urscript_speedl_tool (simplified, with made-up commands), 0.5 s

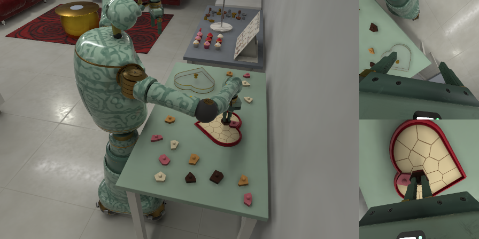R 250 901 1007, -1 100 0, -99 -1 -14, 13. L -133 623 1491, 0 100 0, -38 0 92, 110. Base. Camera 1842, 0 67 74, 100 -1 0

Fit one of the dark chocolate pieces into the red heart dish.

right: speedl(in_tool([-0.003, 0.002, 0.021, -0.01, 0.00, 0.06]), a=5)
right: rq_move(255)
left: speedl(in_tool([0.000, 0.000, 0.000, 0.00, 0.00, 0.00]), a=5)
left: rq_move(0)
set_base([0.000, 0.000, 0.000])
